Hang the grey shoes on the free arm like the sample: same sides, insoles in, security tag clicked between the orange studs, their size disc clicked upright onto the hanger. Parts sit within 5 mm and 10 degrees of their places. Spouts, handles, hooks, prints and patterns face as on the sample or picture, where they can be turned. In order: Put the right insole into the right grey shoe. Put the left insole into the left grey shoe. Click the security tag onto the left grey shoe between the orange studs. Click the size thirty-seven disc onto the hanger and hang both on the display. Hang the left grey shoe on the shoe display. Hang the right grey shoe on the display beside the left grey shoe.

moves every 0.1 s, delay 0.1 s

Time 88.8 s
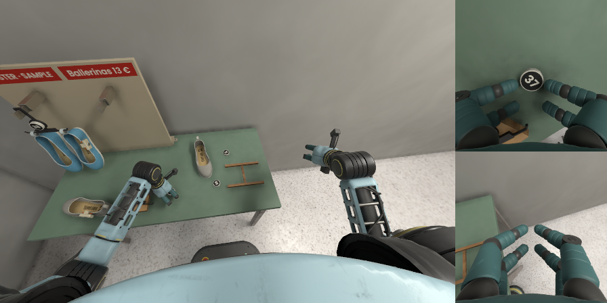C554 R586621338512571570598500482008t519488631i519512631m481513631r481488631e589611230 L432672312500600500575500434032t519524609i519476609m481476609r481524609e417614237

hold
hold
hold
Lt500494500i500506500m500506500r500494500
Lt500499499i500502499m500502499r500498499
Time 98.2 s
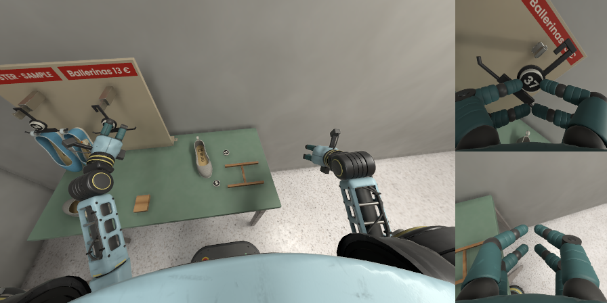C554 R586622338512571570598500482008t519488631i519512631m481513631r481488631e589611230 L405593343482502598568428514021t519519610i519481609m481492604r481509604e442619223

L499501507503502499500
L498502515505503499500
L496501523505503498500
L495500527503502498500
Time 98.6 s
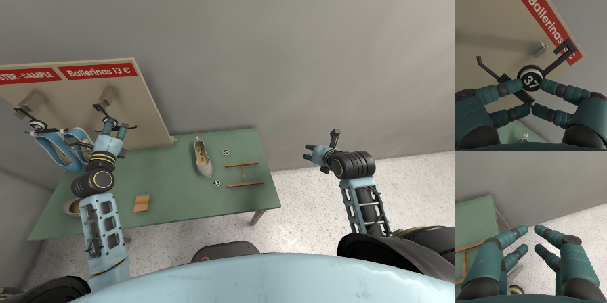C554 R586621339512571570598500482008t519488631i519512631m481513631r481488631e589611230 L405593346484499599567427510021t519519610i519481609m481492604r481509604e440619224

L494499525501501497500
L493499522501501497500
L490499514
L488499507501500498500
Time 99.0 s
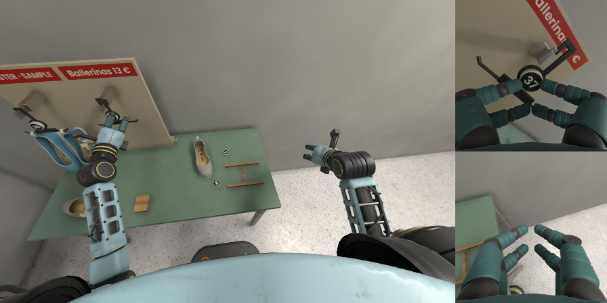C554 R586622338512571570598500482008t519488631i519512631m481513631r481488631e589611230 L403593354485498599565425508021t519519610i519481609m481492604r481509604e436619231

L490499502
hold
L497499499
hold
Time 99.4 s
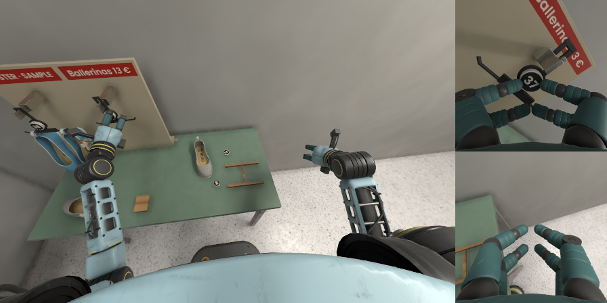C554 R586621338512571570598500482008t519488631i519512631m481513631r481488631e589611230 L400593356485497599564424507021t519519610i519481609m481492604r481509604e434619233

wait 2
L500500498499500499500
L500501498
L500502498
L499503499500499500500
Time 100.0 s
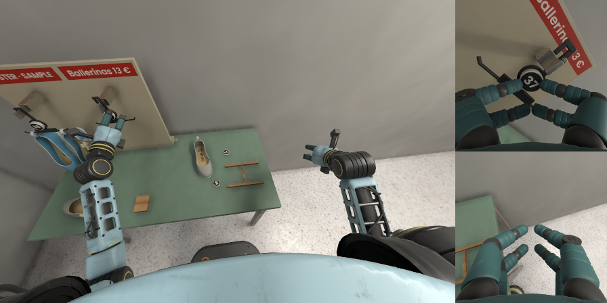C554 R586621338512571570598500482008t519488631i519512631m481513631r481488631e589611230 L400593355485498599564423508021t519519610i519481609m481492604r481509604e434619233

L499505499500499502500
L498506499500500503500
L498508499499500504500
L498510499499500504500
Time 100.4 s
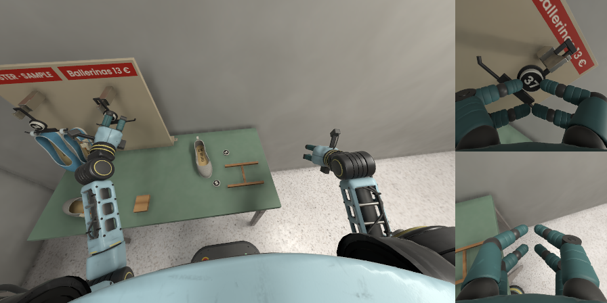C554 R586621338512571570598500482008t519488631i519512631m481513631r481488631e589611230 L400595355485498599565424509021t519519610i519481609m481492604r481509604e434619233

L498509499
L499508499500500502500
hold
L500503499500500501500
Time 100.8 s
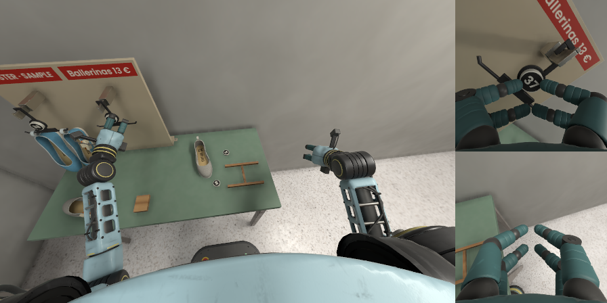C554 R586621338512571570598500482008t519488631i519512631m481513631r481488631e589611230 L399597355485498599567427509021t519519610i519481609m481492604r481509604e432618231

hold
hold
L500500499
Lt500494496i500509494
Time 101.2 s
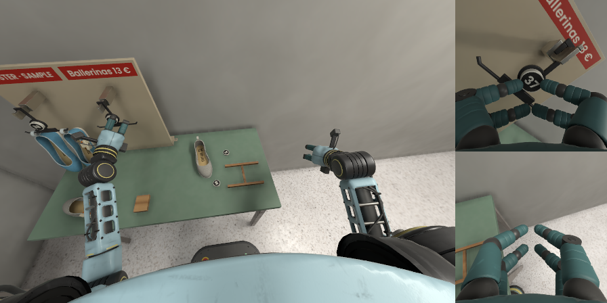C554 R586621338512571570598500482008t519488631i519512631m481513631r481488631e589611230 L399598355485498599568427509021t519519610i519482609m481492604r481509604e432618231

Lt500498499i500503498
Lt500501500i500499500m500499500r500501500
Lt500503500i500496500m500497500r500503500
Lt500506500i500494500m500495500r500505500
Li500494500m500487503r500512503
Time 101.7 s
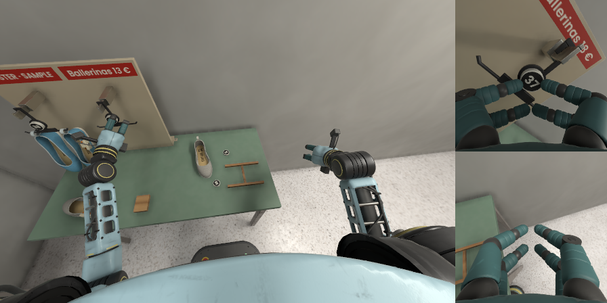C554 R586622338512571570598500482008t519488631i519512631m481513631r481488631e589611230 L399598355485499599568427509023t519520610i519481609m481491604r481509604e432618231

Lm500487504r500512504
Lm500490504r500510504
Lm500494503r500506503
Lr500504502
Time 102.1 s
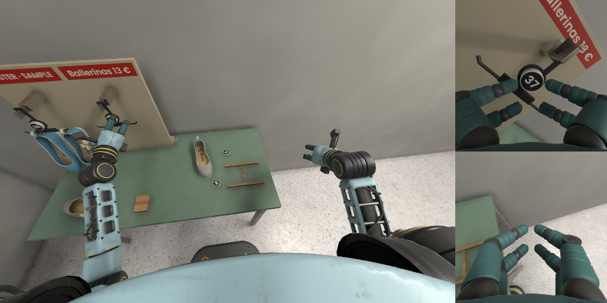C554 R586621338512571570598500482008t519488631i519512631m481513631r481488631e589611230 L399598355485498599568427509034t519525610i519476609m481478607r481521607e432618231

L500500497
L501500489t500499500
L502501479
L499504465497499499500
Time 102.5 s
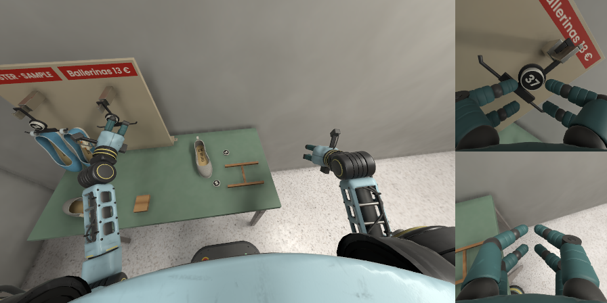C554 R586621338512571570598500482008t519488631i519512631m481513631r481488631e589611230 L399598354485499599568427510034t519525610i519475609m481476609r481525609e432618230

L494509456494497498500e509499462
L482517453488493497500
L472524456483491496500
L463529459480489496500
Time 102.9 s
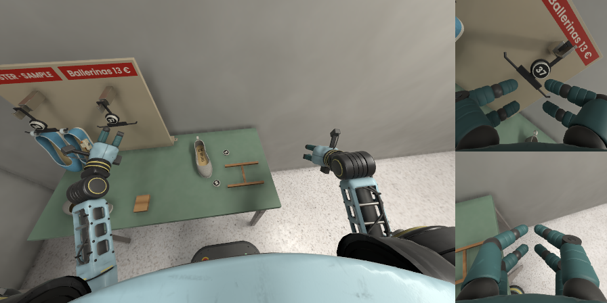C554 R586621338512571570598500482008t519488631i519512631m481513631r481488631e589611230 L397602341481506598566427517033t519525610i519475609m481476609r481525609e435618220

L460532461478487495500
L458534461477487495500
L458534462477486495500e503500500
L457534462477486495500
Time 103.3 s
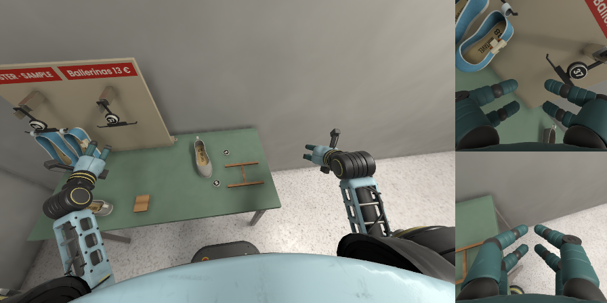C554 R586621339512571570598500482008t519488631i519512631m481513631r481488631e589611230 L385612329470529591559430541033t519525610i519475609m481476609r481525609e439618217

L457534462477486495500
L457533462477486495500
L458533462477486495500
L458533462477486495500e484499507
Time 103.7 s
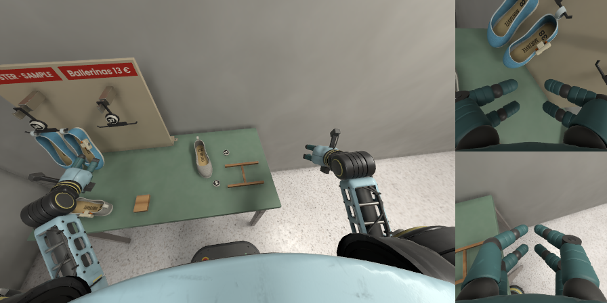C554 R586621339512571570598500482008t519488631i519512631m481513631r481488631e589611230 L371623317461551576548440565033t519525610i519475609m481476609r481525609e437618217

L458534462477486495500e481499507
L458534462477486495500e478498508
L459533463477486496500e477497510
L462530466479487496500e478497510
